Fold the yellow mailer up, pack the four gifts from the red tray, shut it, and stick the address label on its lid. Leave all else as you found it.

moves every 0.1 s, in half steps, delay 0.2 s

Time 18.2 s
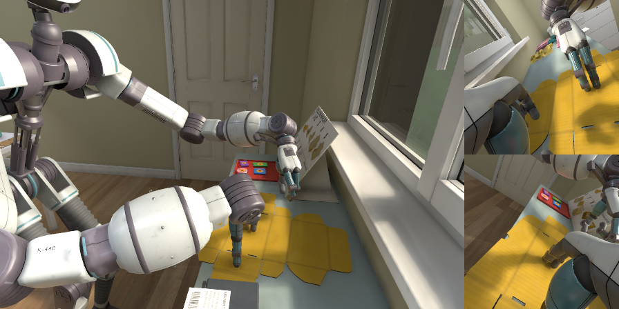C523 R510634403503600503526496597119t521485651i530630654m506629654e404593333 L546626449503598480485521597037t523481642i523402644m508446593e457599550

Rm497504502
hold
Rt502503501
hold
Rm497504501 L510506500
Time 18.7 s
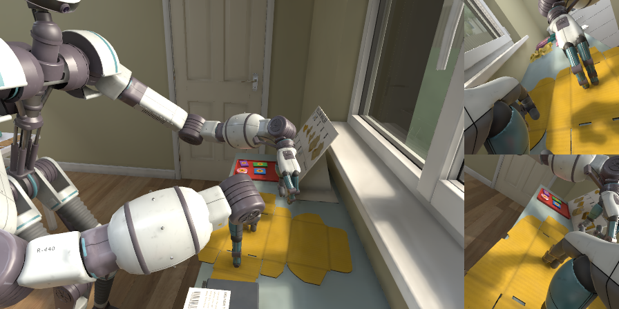C523 R510634403503600503525496597119t521486652i530630654m506630655e404593333 L546627449504598480485521597037t523481642i523402644m508446593e456600550

L511508499
Rm497505500 L511508499
Rt503504501
hold
hold
hold
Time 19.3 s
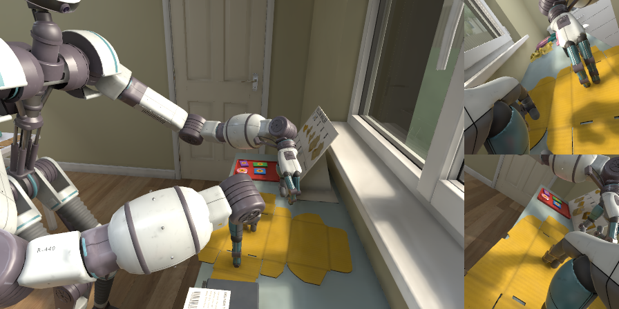C523 R510634403503600503525496597119t521486651i530630654m506630655e404593333 L547628449504598480485521597037t523481642i523402644m508446593e456600550

hold
hold
Rt503504501
Rt503505501
hold
Rt503506502
Rt503505501
hold
hold
Rt503505501
hold
hold
Rm498503501
hold
Rm498502501
hold
hold
hold
Rm497501502
hold
hold
hold
hold
Rm497500502
hold
hold
hold
hold
hold
Rm497499502
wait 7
Rm498498502
hold
hold
hold
Rt502505501
hold
hold
Rm497497502
hold
Rt502505500
hold
Rt502506501m498497502
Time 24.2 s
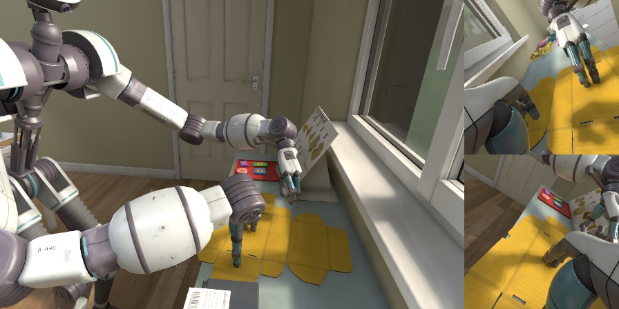C523 R510634403503600503525497597119t522486651i530630654m506631654e404593333 L547628449504598480485521597037t523481642i523402644m508446593e456600550

R500542503t503505501 L506512499
L506530499
R502540501 L506544499
L506542499
L507534501
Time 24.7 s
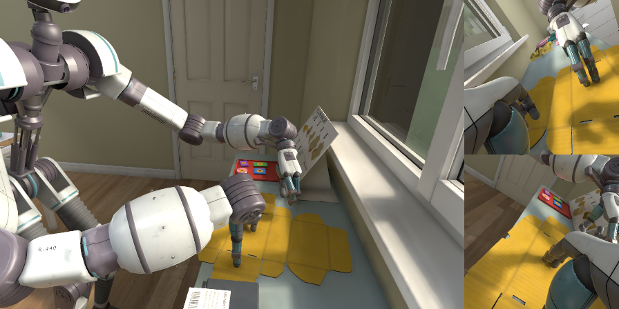C523 R510634403503600503525497597119t522485650i530630654m506630654e404593334 L547629449504598480485521597037t523481642i523402644m508446593e456600549

L506530499
R499540502 L504528498
L506520499
hold
Lt499501501
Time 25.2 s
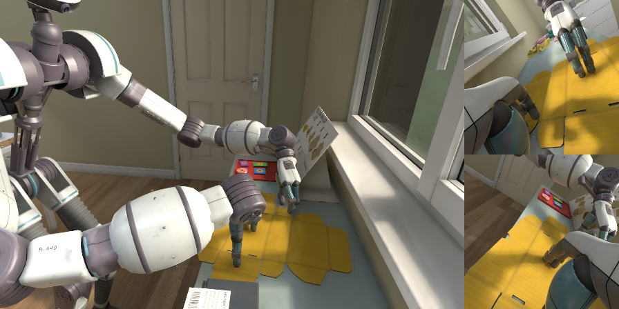C523 R510634403503600503525497597119t522485650i530630654m506630654e405593334 L547636449504598480485521597036t523481641i523402644m508446593e454603548

Lt499502501
hold
L506512499499502502500t499502502
Rm498497503
Lt499503502
L504514495
L503514490t499503501
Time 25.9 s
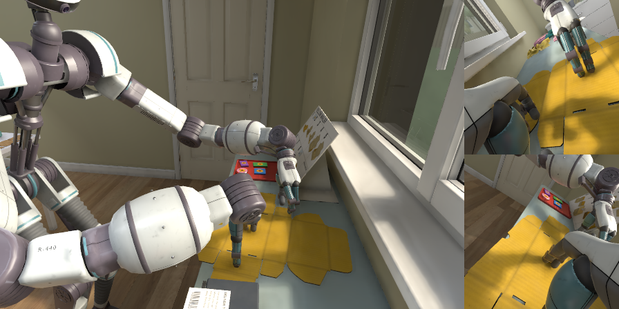C523 R510634403503600503525497597119t522485650i530630654m506631654e404593334 L547636449504598480485520597036t523480642i523402644m508446593e454603548

L501514486
L501514483
Rm498498502 L501514480
Rt503505501 L499514479
Rm498498501 L499514479t502500500
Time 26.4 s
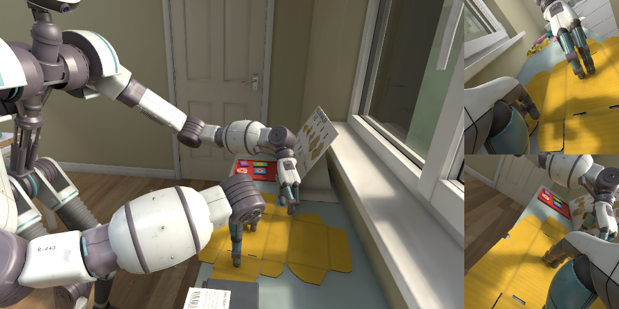C523 R510634403503600503525496597119t522486650i530630654m506630655e404593334 L546636447504598480485520597038t521483642i523402644m508446593e455603547

Rt504505501 L500514482
hold
Lt504497500
Lt505496499
hold
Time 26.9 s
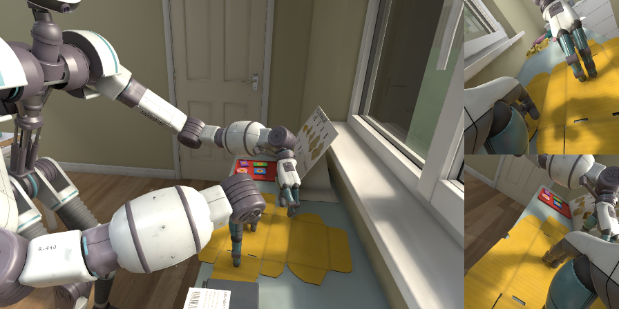C523 R510634403503600503525497597119t522486650i530630654m506630654e404593334 L546636445504598481485519597040t520485643i523402644m508446593e455603545

Rt503505501 Lt505495499
L500514490t506495499
Rm498499502 L501506493t506495498
L504496495t506495498
L502488494t507495497
L500482490t506495497
Rm498499502 L498480483t505495497
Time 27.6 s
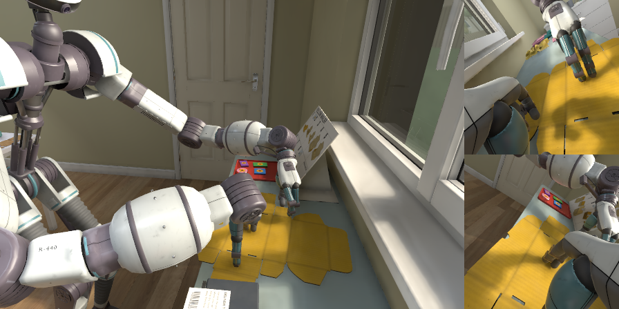C523 R510634403503600503525497597119t523486650i530630654m506630654e404593333 L546635445504598481486520597038t522483643i523402644m508446593e455603546

L497480479
L496482473
L494486469t505496499
L494490466
Rm498500502 L494500472t505498500
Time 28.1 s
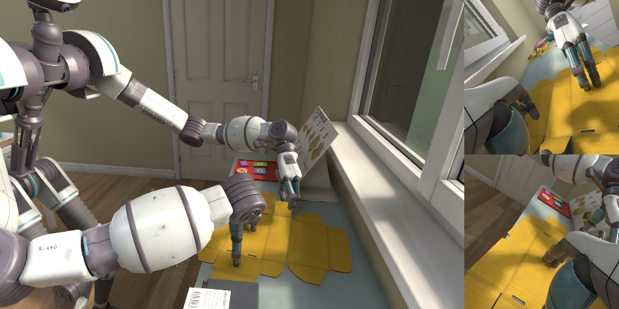C523 R510634403503600502525497597119t523486650i530630654m506630654e404593334 L546628443504598480486520597036t523480641i523402644m508446593e457601546

L505518507
L515534541t505500501
L516534544t504501502
Lt501502502
Rm497499502 Lt496503501
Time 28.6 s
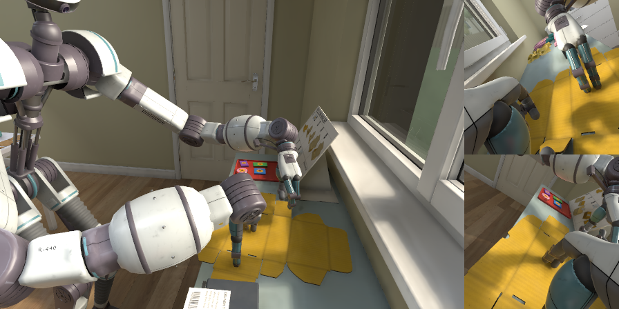C523 R510634403503600502525497597119t523487650i530630654m506631654e405593334 L546629445503598480486520597034t527478641i523402644m508446593e457600546

hold
L506506499t496501500
hold
Rt502504501
L504508501
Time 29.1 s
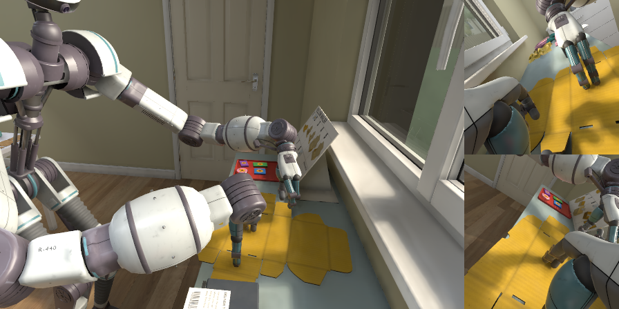C523 R510634403503600502525497597119t523487650i530630654m506631655e404593333 L546629446503598479485521597037t523481642i523402644m508446593e456601547

Rm497499501
hold
L506506499
hold
Rm498499502
hold
L506506499
hold
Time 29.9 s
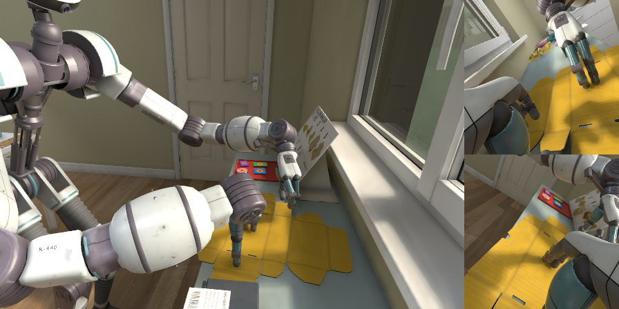C523 R510634403503600502525497597119t522486650i530630654m506630654e405593334 L546630446503598479485521597037t523481642i523402644m508446593e456601547

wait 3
L506526505
L508544509e493506505
L504544493
L499522473
L493504461
L494492464
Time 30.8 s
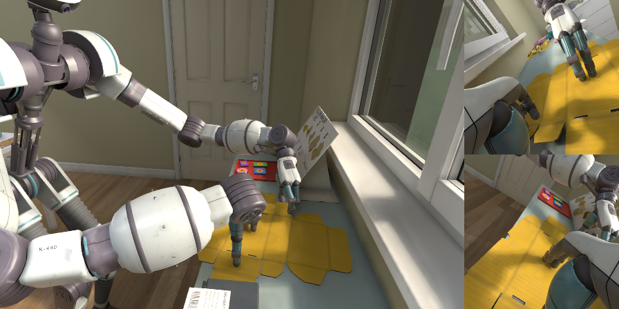C523 R510634403503600502525497597119t523486650i530630654m506630654e405593334 L546635446503598479485521597037t523481642i523402644m508446593e455602547

L495484468
Rm498499503 L495480468
L496482463
L495486459
L493496455
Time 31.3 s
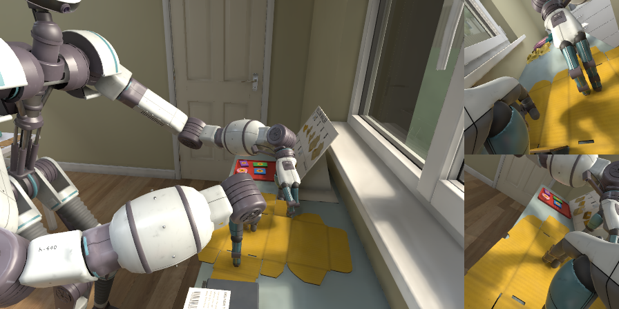C523 R510634403503600503525497597119t523486651i530630654m506630655e405593334 L544631437503598480485521597037t522482642i523402644m508446593e456602543

L492504457
Rm497500501 L493516458t501499500
L493524461
L495534465
Rt502505501 L499538473
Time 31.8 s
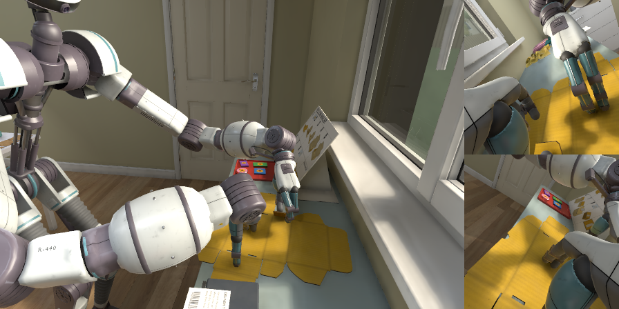C523 R510634403503600503525497597119t522487651i530630654m506630655e404593333 L541630427503598480485521597037t522482642i523402644m508446593e458603538

L501528483
L505512497
Rm498500501 L510494519t501500500
L515470538
L521442553
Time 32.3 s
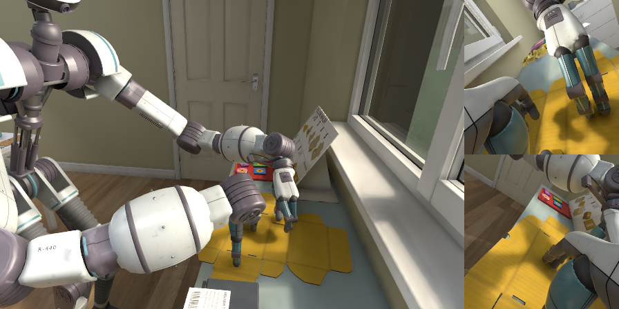C523 R510634403503600503525497597119t522487651i530630654m505630655e404593334 L540634423504598480486520597036t522481642i523402644m508446593e457604534

L518432554t500501500
L499452551
L479476547
L467492546
Rm498499501 L466494547
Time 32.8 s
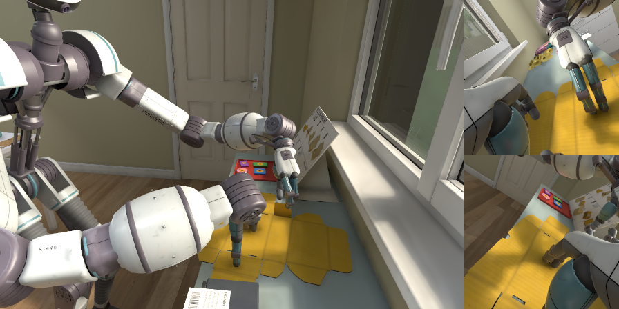C523 R510634403503600502525497597119t523487651i530630654m506631654e405593334 L540621435504598479485521597037t523481642i523402644m508446593e458600542

L455508546500510503500e474502556
L440522544500522503500
Rm498499502 L433532543502528501500
L432532542502528501500
L433532543500528503500
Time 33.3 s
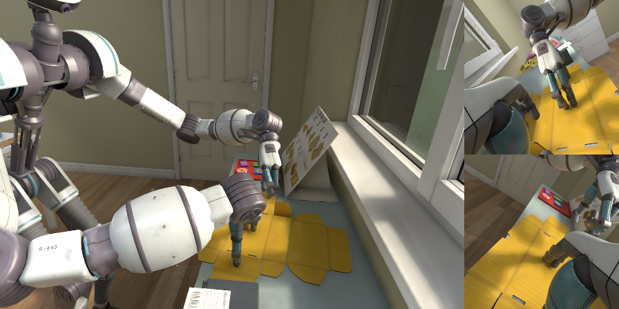C523 R510634403502600502525497597119t523487650i530630654m506631654e405593334 L527621447502598479494521598037t523482642i523402644m508446593e451602557

Rt501505501 L432532545500528503500
L432534545500528503500
L436534540500526503500
Rm498499503 L461542525500518503500
L486548507
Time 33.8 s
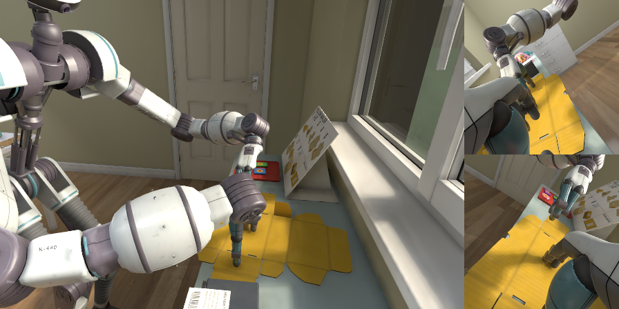C523 R510634403503600502525497597119t522487650i530630654m506631654e405593334 L508628458498598480517521596037t523482642i523402644m508446593e442604569

L502550494
L505542488
Rm497499502 L501526483
L499514479
L498514475t500501501
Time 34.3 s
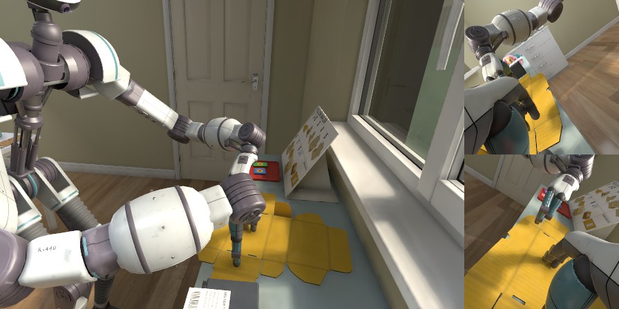C523 R510634403503600503525497597119t522487650i530630654m506630655e404593333 L504636459496598480522521595036t523481641i523402644m508446593e438606570

Rm498499501 L498514475
hold
L500514490
Rt502505501 Lt500500501
Lt501499501
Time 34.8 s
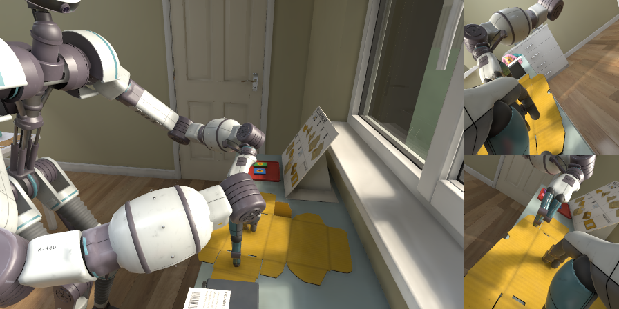C523 R510634403503600502525497597119t522486650i530630654m505630654e404593334 L503636455497598481522519595038t522482642i523402644m508446593e439607568

hold
hold
L505508494
L507498495t501498500
Rm499499502 L505490494
L504484493t500497499
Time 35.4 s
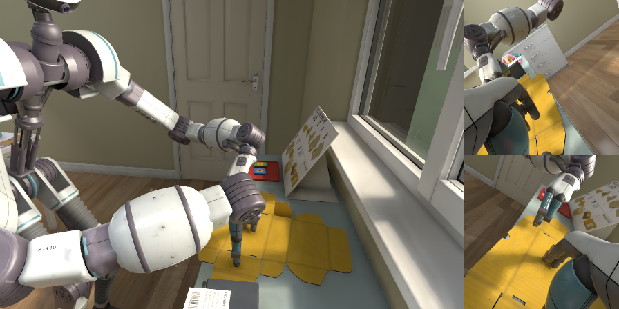C523 R510634403503600502525497597119t522487650i530630654m505630654e404593334 L503636455496598481523519595039t523483643i523402644m508446593e439607568

L502480488t500496499
L500478484
Rm498499502 L499478479t500495498
L497482472
L495486468t499494497
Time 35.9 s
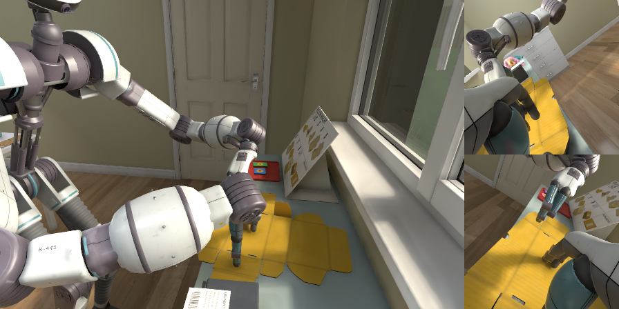C523 R510634403503600502525497597119t522486650i530630654m506630654e404593333 L503630454496598480522520595040t523484644i523402644m508446593e441606567

L496494471t499493497
L505514504
L518530541
L518532544t499499500
Lt499501501
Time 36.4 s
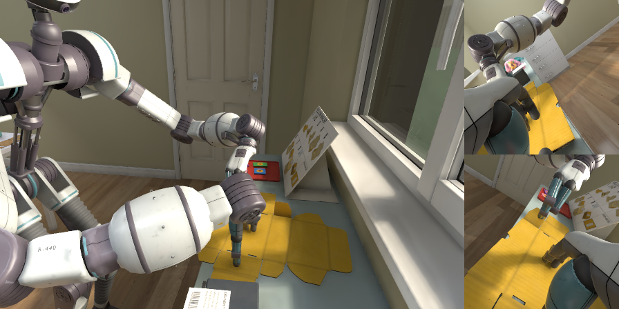C523 R510634403503600502525497597119t522487650i530630654m506631654e404593334 L502627452496598481523519595033t523478640i523402644m508446593e443605565

Lt500503502
Lt501503501
L506504499t501503501
hold
Rt501504501 Lt500501500
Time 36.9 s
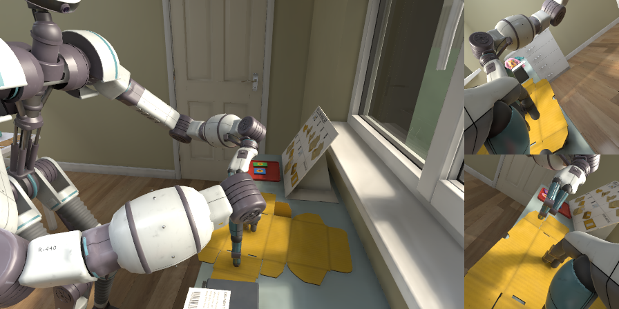C523 R510634403503600502525497597119t522487650i530630654m506631655e404593333 L503630456496598480523521595036t523480642i523402644m508446593e440605569

L506504499
hold
hold
L506504499
hold
Rm497499501
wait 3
L506526505
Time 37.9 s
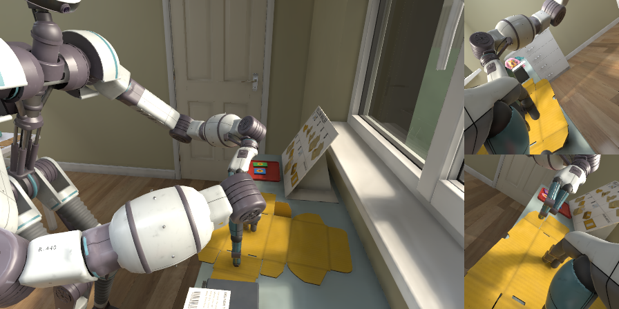C523 R510634403503600502525497597119t522487651i530630654m506630654e404593334 L504630456496598480523521595037t523481642i523402644m508446593e440605569

Rm498499502 L506542508502502501500
L502540494
L497520472
L493504461
L494492464
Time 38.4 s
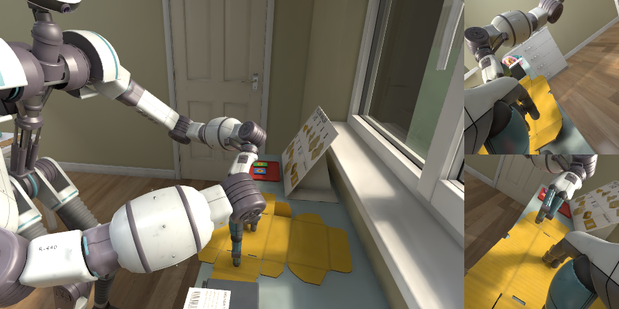C523 R510634403503600502525497597119t522487651i530630654m506630654e405593334 L503635456495598480523520595037t523482642i523402644m508446593e439606568

L495482468
L495478468
L495480462
L495486459499500502500
L493496458t500499500
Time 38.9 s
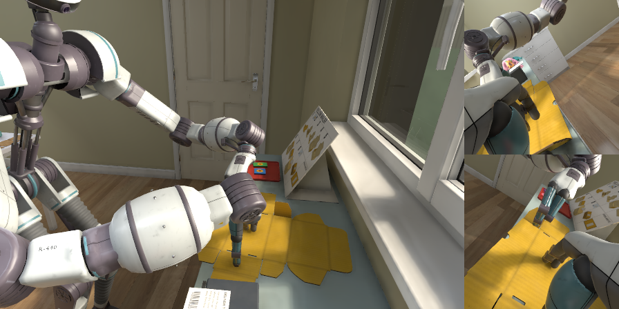C523 R510634403503600502525497597119t522487651i530630654m506630654e405593334 L501631448496598480523520595038t523482642i523402644m508446593e442607563

L493502458
L492514457
L495522459
L495534465
Rm498500503 L497536472t499499499
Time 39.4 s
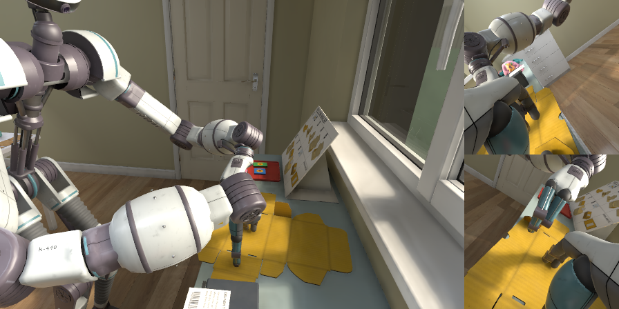C523 R510634403503600502525497597119t522487651i530630654m506630654e405593334 L498630437495598480523521595037t523482642i523402644m508446593e444609557

L500528484
L504510498
L510492516
L516468537e507478532
Rm498500501 L522440552t501501501
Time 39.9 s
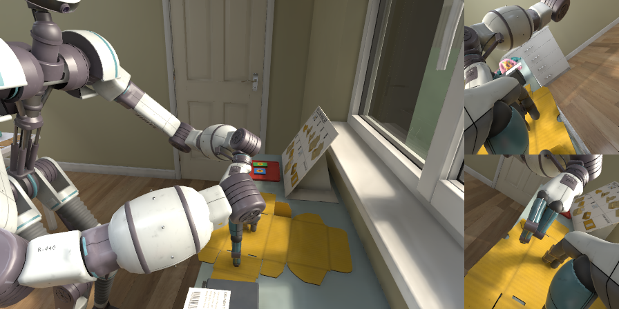C523 R510634403503600503525497597119t522487651i530630654m506630655e404593333 L497634433496598480523520595036t522480641i523402644m508446593e444611553

Rm498500501 L524432553
L537450541
R500536500m498500501 L551474526
R498514499 L562490520
R497484497 L561492514503500500500
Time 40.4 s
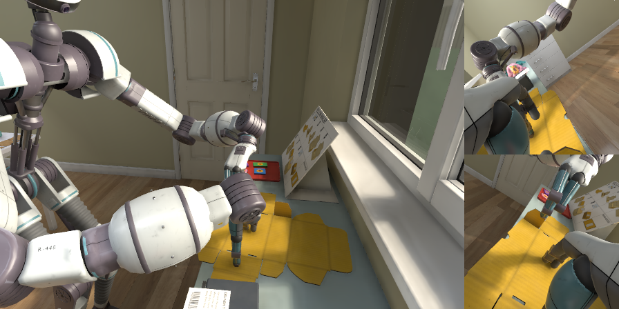C523 R510634403503600503525497597119t522487651i530630654m506630655e404593333 L502621444496598480523521595037t523481642i523402644m508446593e446605561

R495456496 L550488502513502497500
R492432494t499498501m500499500 L532484490522504495500
R477426484t499496501m502500499 L524482481528504492500
R465432474t499496500 L521486481528504492500
R460436467e473470460 L516490487518504494500
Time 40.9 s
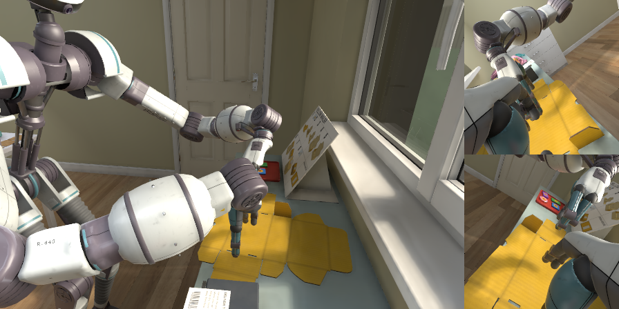C523 R509624402501600500526500597119t523489652i530630654m504630656e405590331 L515618446497599489525511596037t523481642i523402644m508446593e455598556

R461440468e474470463
R475460480
hold
hold
hold
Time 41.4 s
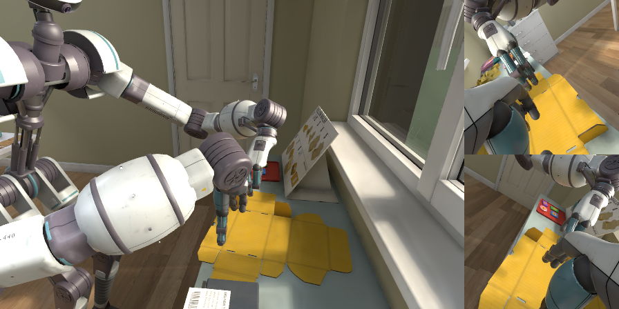C523 R501610395501600500526500597119t522486652i530630654m506630655e400583323 L517615444500600500527500596037t523481642i523402644m508446593e461593550

hold
hold
hold
L496500499
L493500499
